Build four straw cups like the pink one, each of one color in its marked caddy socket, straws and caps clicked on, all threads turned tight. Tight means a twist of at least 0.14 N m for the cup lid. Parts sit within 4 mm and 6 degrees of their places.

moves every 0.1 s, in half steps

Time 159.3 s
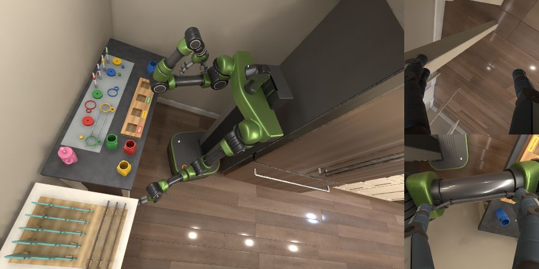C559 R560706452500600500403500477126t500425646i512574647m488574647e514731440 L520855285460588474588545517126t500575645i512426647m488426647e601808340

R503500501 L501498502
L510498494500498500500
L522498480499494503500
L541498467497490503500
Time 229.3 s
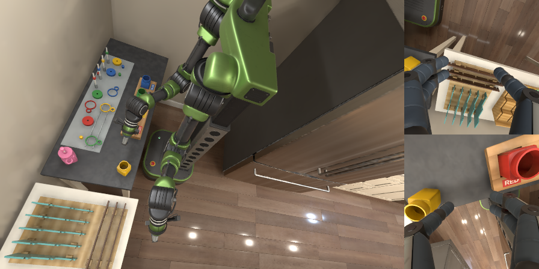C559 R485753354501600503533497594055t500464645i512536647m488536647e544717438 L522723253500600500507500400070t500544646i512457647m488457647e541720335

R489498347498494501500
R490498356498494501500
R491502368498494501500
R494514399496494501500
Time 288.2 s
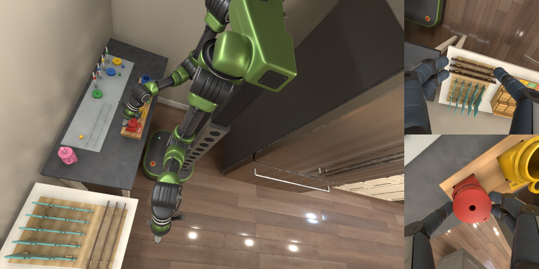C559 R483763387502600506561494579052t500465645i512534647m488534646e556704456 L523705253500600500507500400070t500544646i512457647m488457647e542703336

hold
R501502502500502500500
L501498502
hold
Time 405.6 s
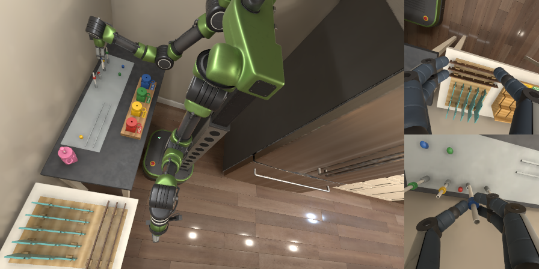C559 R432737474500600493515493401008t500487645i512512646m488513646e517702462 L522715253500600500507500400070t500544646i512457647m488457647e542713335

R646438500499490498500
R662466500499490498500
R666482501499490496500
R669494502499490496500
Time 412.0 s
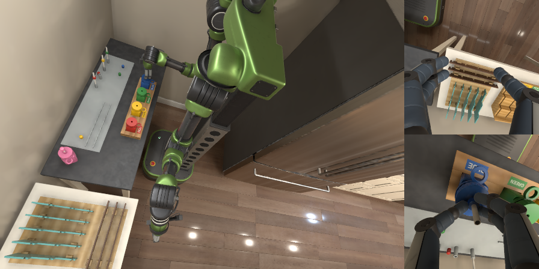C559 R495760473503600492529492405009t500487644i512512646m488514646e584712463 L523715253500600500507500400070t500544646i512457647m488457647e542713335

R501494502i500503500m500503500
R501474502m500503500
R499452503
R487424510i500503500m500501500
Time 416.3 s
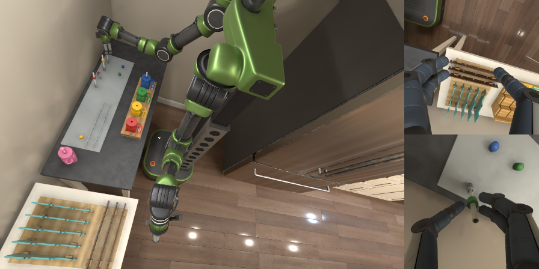C559 R428765511503600494547493412020t500481645i512519646m488517647e517701475 L522715253500600500507500400070t500544646i512457647m488457647e542713335

Ri500496500m500495500
Rt500504500i500496500m500495500
Rt500504500i500496500m500495500
Rt500504500i500496500m500495500
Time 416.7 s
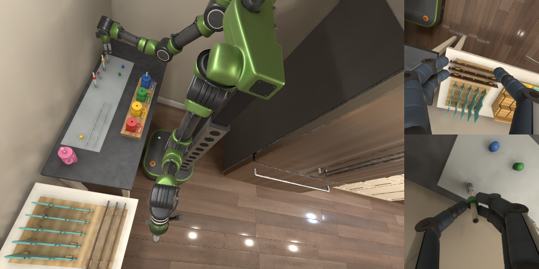C559 R428765511503600494547493412011t500485645i512514646m488512647e517701475 L522715253500600500507500400070t500544646i512457647m488457647e542713335

Rt500499500i500496500m500499499
Rt500501500i500499500m500498499
Rt500505498i500498499m500496498
Rt500509497i500496498m500494498
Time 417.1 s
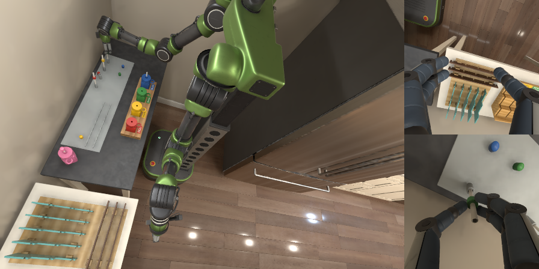C559 R428765511504600494547493412009t500486645i512513647m488511646e517701475 L522715253500600500507500400070t500544646i512457647m488457647e542713335

Rt500506497i500497498m500495498
Rt500505498i500496498
hold
Ri500496499
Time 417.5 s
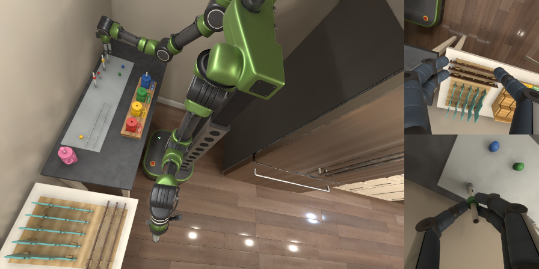C559 R428765511503600494547493412009t500486645i512513646m488511646e517701475 L522715253500600500507500400070t500544646i512457647m488457647e542713335

hold
hold
R503472501t500506498m500495498
R504438500i500495498
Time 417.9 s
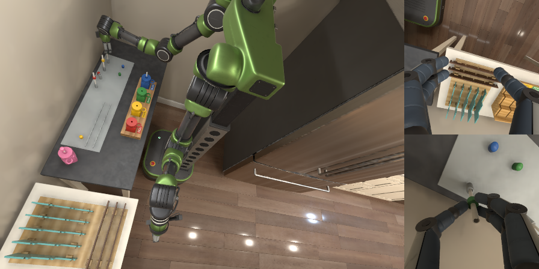C559 R428763511504600494547493412009t500486645i512513646m488511646e517701475 L522715253500600500507500400070t500544646i512457647m488457647e542713335

R507396497500498500500
R516372487m500494498
R540366460500494500500t500507498
R566380433497490499500i500494498m500493498
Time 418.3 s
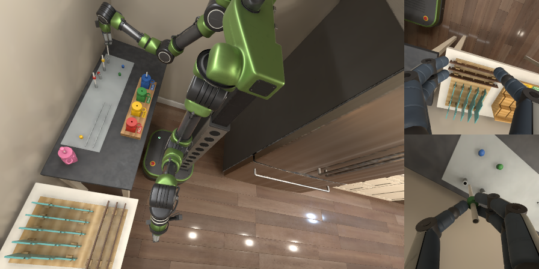C559 R432741507503600494549493413008t500486645i512513646m488511646e519703474 L522715253500600500507499400070t500544646i512457647m488457647e542713335

R593412405497486499500t500507497
R607442391499484498500
R616470381499484498500
R620486379499484498500
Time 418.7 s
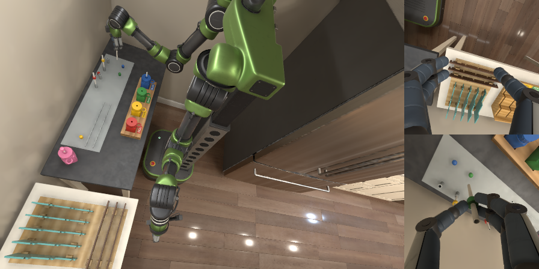C559 R450731487503600494557493418008t500487645i512513646m488511647e534710467 L523715253500600500507500400070t500544646i512457647m488457647e542713335

R621496377499484496500
R621500377499482496500
R619500377499482496500
R620500379499482498500
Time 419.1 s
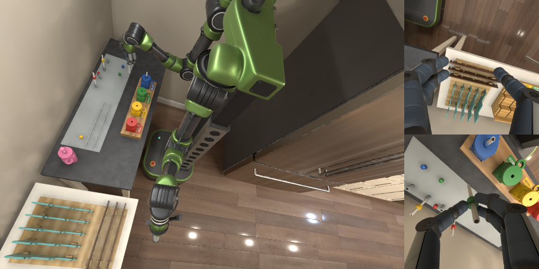C559 R471730465505600495566493425008t500487645i512513646m488511647e553714462 L523715253500600500507500400070t500544646i512457647m488457647e542713335

R617502383499484498500
R608506393497486499500
R586516414497488497500
R561526441
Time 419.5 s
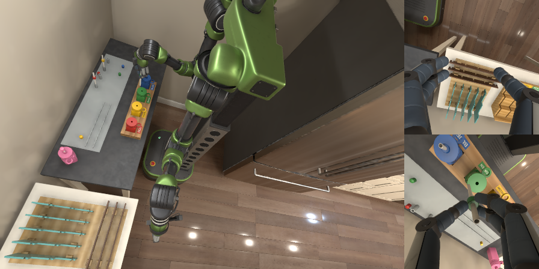C559 R488732447506600495572493431008t500487645i512513646m488511647e568714464 L523715253500600500507500400070t500544646i512457647m488457647e541713335

R533524470499496498500
hold
R504506499
hold
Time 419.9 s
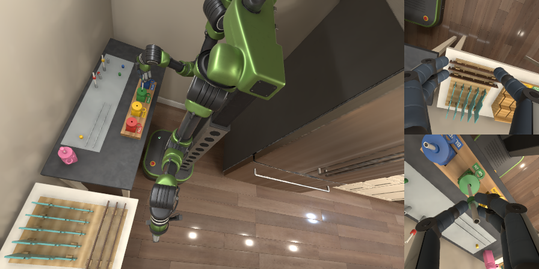C559 R491734444506600495572492431008t500487645i512513646m488511647e572714466 L523715253500600500507500400070t500544646i512457647m488457647e541713335

R503500501
R503500501497500499500
R503510501494500500500
R503520501492500501500
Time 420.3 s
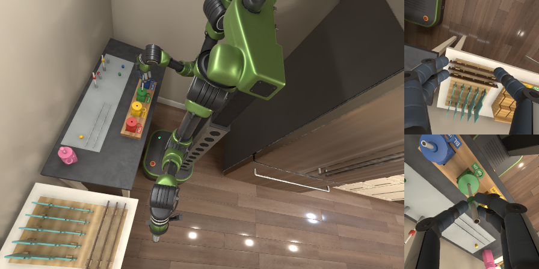C559 R491735444507600493572491432008t500487645i512513646m488511647e572714466 L523715253500600500507500400070t500544646i512457647m488457647e542713335

R503526501493500503500
R503522501
R503514501
hold
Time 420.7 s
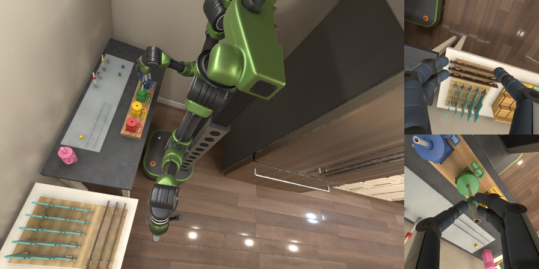C559 R491739444506599491572490432008t500487644i512513646m488511647e575714467 L523715253500600500507500400070t500544646i512457647m488457647e542713335

R501502502
hold
hold
R503516501t500509496i500492497m500491496
R503536501t500517492i500486494m500485493
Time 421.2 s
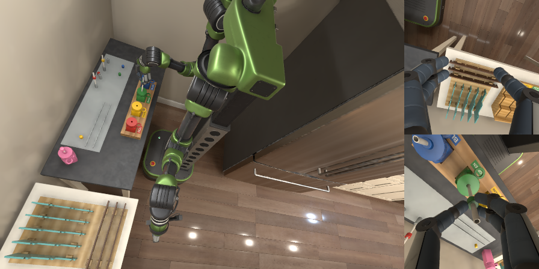C559 R491740444505599491572490432008t500487644i512513646m488511647e575714467 L523715253500600500507500400070t500544646i512457647m488457647e542713335

R503558501t500523488i500481491m500480490
R503570501
R503574501
R503568501
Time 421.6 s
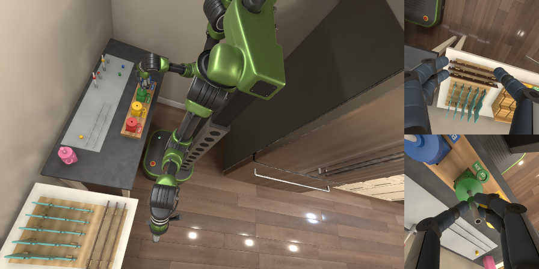C559 R491751444506599491572490432006t500488644i512512646m488510646e579713468 L523715253500600500507500400070t500544646i512457647m488457647e542713335

R503556501
R503542501
R503530501
R501524502500500500500
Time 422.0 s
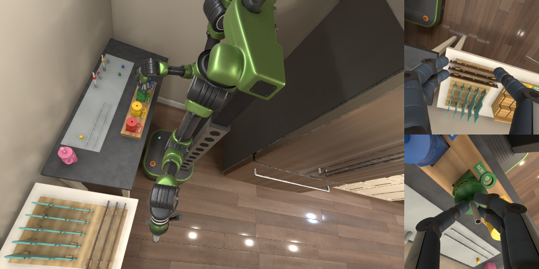C559 R491760444505599491572490432005t500488644i512512645m488509646e580713469 L523715253500600500507500400070t500544646i512457647m488457647e542713335

R503524503
R505530502
R505532502
R505528502
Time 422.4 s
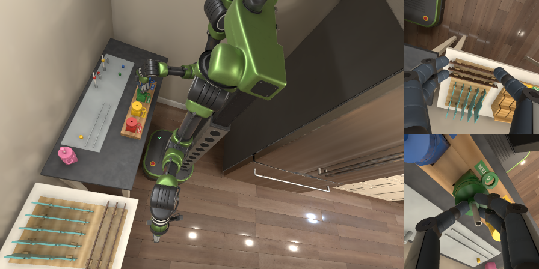C559 R490760444505599491573490432004t500489642i512512645m488509645e580713469 L523715253500600500507500400070t500544646i512457647m488457647e542713336

R505516502
R505502502
R505492502
R505484502
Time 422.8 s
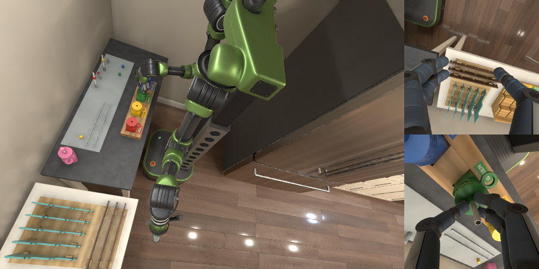C559 R491760444506599491572490432005t500489643i512512645m488509645e580713469 L523715253500600500507500400070t500544646i512457647m488457647e542713335

R505484502
hold
R503494501
hold
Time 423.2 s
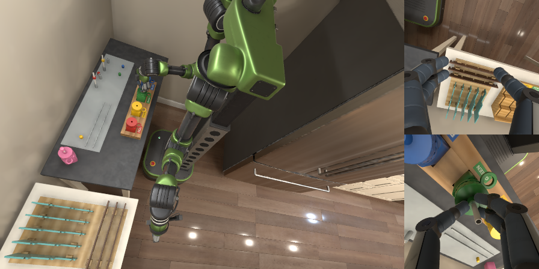C559 R491758444506599491573490432005t500489643i512512645m488509646e580713469 L523715253500600500507500400070t500544646i512457647m488457647e541713335

hold
hold
hold
R503508501
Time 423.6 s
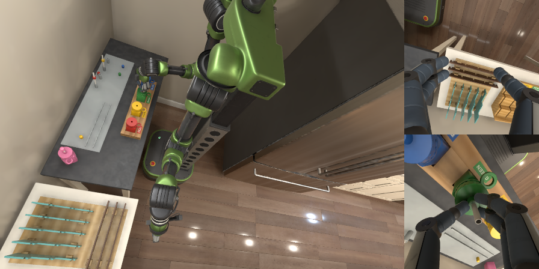C559 R491758444506599491573490432005t500489643i512512645m488509646e580713469 L522715253500600500507500400070t500544646i512457647m488457647e542713335

R503514501
R503514501
hold
hold
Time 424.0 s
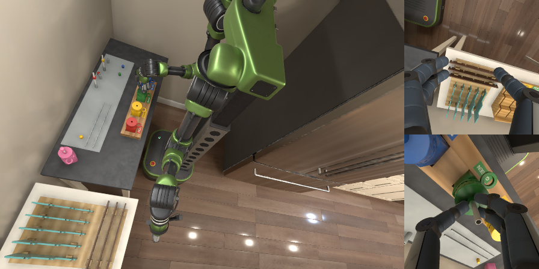C559 R491760444506599491572490432005t500489643i512512645m488509646e580713469 L523715253500600500507500400070t500544646i512457647m488457647e542713335

Rt500516492i500486494m500486494
R501500502t500506498i500495499m500495499
Rt500499500i500501500m500501500
R503498501t500498500i500502500m500502500
Rt500497500i500503500m500503500
R503494501t500497500i500503500m500503500
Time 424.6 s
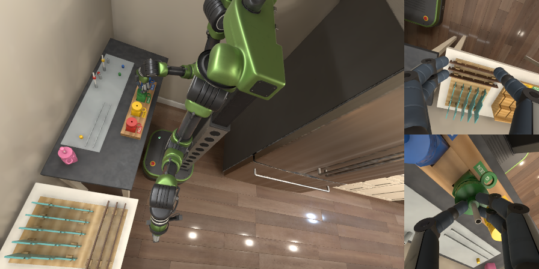C559 R491760444506599491572490432010t500486643i512515646m488511646e580713469 L523715253500600500507500400070t500544646i512457647m488457647e542713335

R503476501
R499454503
R487428505m500502500
R468414506500498500500t500499501i500501500m500505500
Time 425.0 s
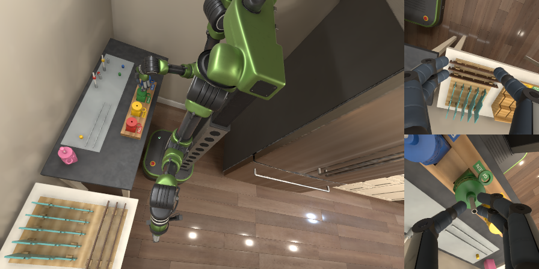C559 R491755444506599491573490432014t500484644i512517646m488514646e579713468 L523715253500600500507500400070t500544646i512457647m488457647e541713335

R427432512500494500500t500497501i500502500m500505500
R386462517502492499500i500502501
R358488522502490499500t500497501
R350496523503490501500
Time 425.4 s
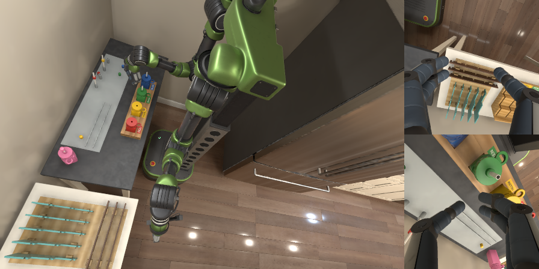C559 R473744446507599492575490435021t500481645i512519646m488519646e561714462 L523715253500600500507500400070t500544646i512457647m488457647e542713335

R350498523503490501500m500501500
R352498522503492503500
R352498524503492503500
R354500523503490503500
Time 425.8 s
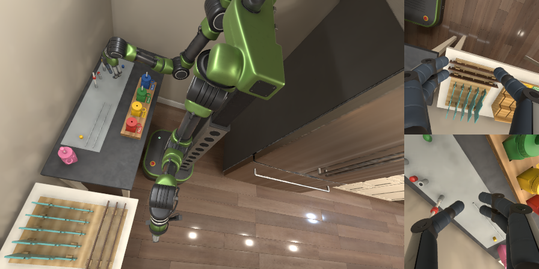C559 R446744450507600494579491439022t500480645i512519647m488519646e538711458 L522715253500600500507500400070t500544646i512457647m488457647e542713335

R363508522501490502500
R376520519501492502500
R411534514
R447542508501496504500
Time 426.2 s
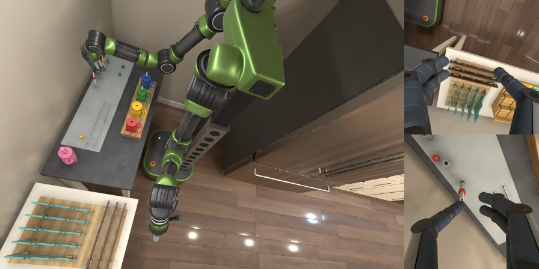C559 R423747454508600495582491443022t500480645i512519647m488519646e519703457 L522715253500600500507500400070t500544646i512457647m488457647e542713335

R480534504
hold
hold
hold
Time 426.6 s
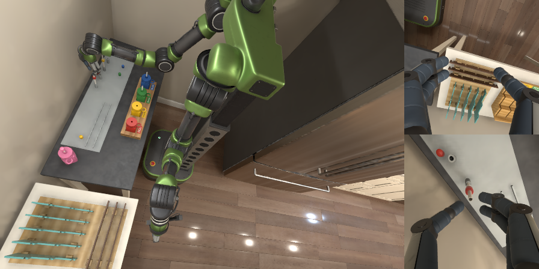C559 R420751454506600496583492444022t500480645i512519647m488519646e517702457 L523715253500600500507500400070t500544646i512457647m488457647e542713335

hold
R500520504500502500500
R500542506
R500558506
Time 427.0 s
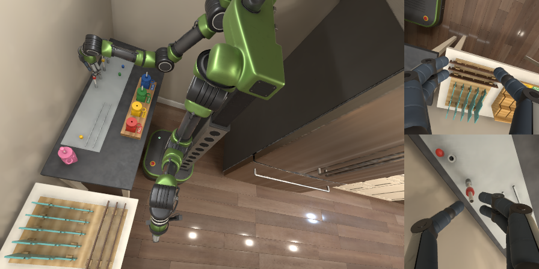C559 R420753454506600496582492444022t500480645i512519647m488519646e517702457 L522715253500600500507500400070t500544646i512457647m488457647e542713335

R501560504
R503550501
R503536501
R503520501
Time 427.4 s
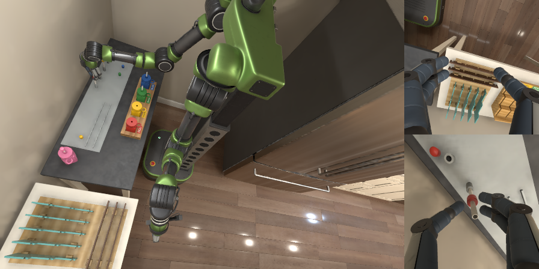C559 R420763455507600496582492443022t500480645i512519647m488519646e517702457 L522715253500600500507500400070t500544646i512457647m488457647e542713335

hold
hold
hold
Rt500503500i500496500m500496500
Rt500504500i500495500
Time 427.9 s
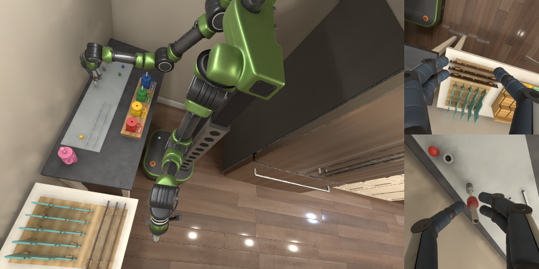C559 R420765455506600496582492443021t500480645i512518647m488519646e517702457 L522715253500600500507500400070t500544646i512457647m488457647e542713335

Rt500504500i500495500m500496500
Rt500504500i500495500m500496500
Rt500504500i500495500m500496500
Rt500504500i500495500m500496500
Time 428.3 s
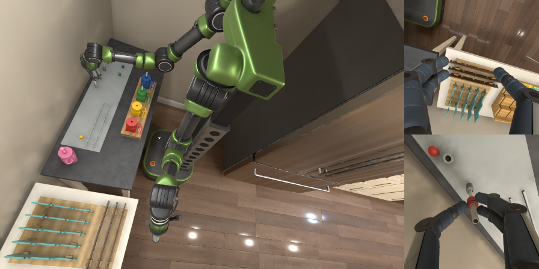C559 R420765455506600496582492443012t500485645i512514647m488514646e517702457 L522715253500600500507500400070t500544646i512457647m488457647e542713335

Rt500499500i500500499m500496500
Ri500500499m500495500
Rt500502499i500497499m500499500
Rt500507498i500494499m500499499
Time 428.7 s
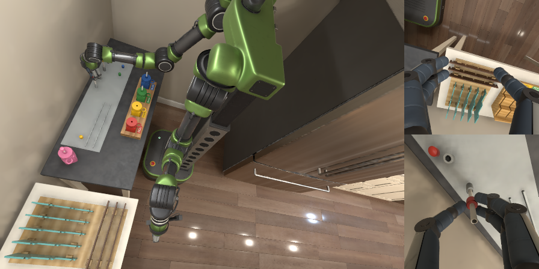C559 R420765455506600496582492443011t500484646i512513647m488511647e517702457 L522715253500600500507500400070t500544646i512457647m488457647e542713335

hold
Rt500507497m500497498
Rt500506498i500494498m500496498
hold
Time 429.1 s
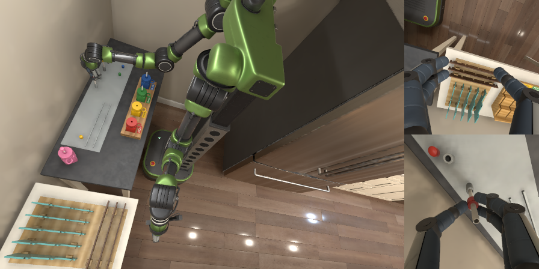C559 R420765455506600496582492443009t500486645i512512647m488512646e517702457 L522715253500600500507500400070t500544646i512457647m488457647e542713335

Ri500493497
hold
R503494501
R503474501
